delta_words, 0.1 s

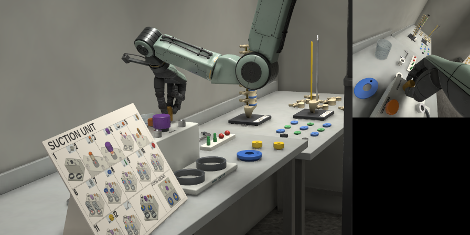R -43 385 1863, -3 100 0, 55 1 84, 17, tips 19 37 148, 31 74 149, 7 73 149, -13 51 67. Base. Camera 568, -1 22 98, 100 4 0

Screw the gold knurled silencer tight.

R right 2 up 1 away 2 ccw 1 close 15t502514496i499495498m500497499r500500500 B500500500
